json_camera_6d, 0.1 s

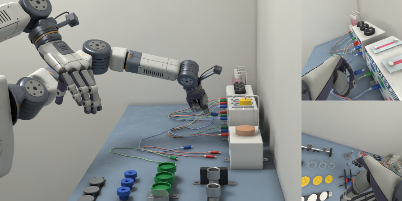R -160 5 1092, 5 97 25, 78 12 -61, 96, tips 15 -12 123, 21 106 124, 4 106 125, -13 107 122, -28 104 102. L 213 59 1861, 35 92 19, -3 21 -98, 0, tips 17 -37 106, 19 -52 108, 7 -45 63, -10 -43 56, -22 -42 51. Base. Camera 614, -5 -97 -25
{"right": {"position": [-0.160, 0.005, 1.092], "rotation": [0.624, -0.224, 0.749, 0.780, 0.120, -0.614], "gripper": 0.096, "thumb": [0.015, -0.012, 0.123], "index": [0.021, 0.106, 0.124], "middle": [0.004, 0.106, 0.125], "ring": [-0.013, 0.107, 0.122], "little": [-0.028, 0.104, 0.102]}, "left": {"position": [0.213, 0.059, 1.861], "rotation": [0.937, -0.333, -0.103, -0.031, 0.212, -0.977], "gripper": 0.000, "thumb": [0.017, -0.037, 0.106], "index": [0.019, -0.052, 0.108], "middle": [0.007, -0.045, 0.063], "ring": [-0.010, -0.043, 0.056], "little": [-0.022, -0.042, 0.051]}, "base": [0.000, 0.000, 0.000]}

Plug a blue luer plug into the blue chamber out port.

{"right": {"position": [-0.161, 0.005, 1.091], "rotation": [0.624, -0.225, 0.748, 0.780, 0.120, -0.614], "gripper": 0.096, "thumb": [0.015, -0.012, 0.123], "index": [0.021, 0.106, 0.124], "middle": [0.004, 0.106, 0.125], "ring": [-0.013, 0.107, 0.122], "little": [-0.028, 0.104, 0.102]}, "left": {"position": [0.222, 0.062, 1.861], "rotation": [0.935, -0.337, -0.106, -0.032, 0.218, -0.975], "gripper": 0.000, "thumb": [0.018, -0.043, 0.103], "index": [0.020, -0.046, 0.105], "middle": [0.007, -0.045, 0.063], "ring": [-0.010, -0.043, 0.056], "little": [-0.021, -0.041, 0.051]}, "base": [0.000, 0.000, 0.000]}
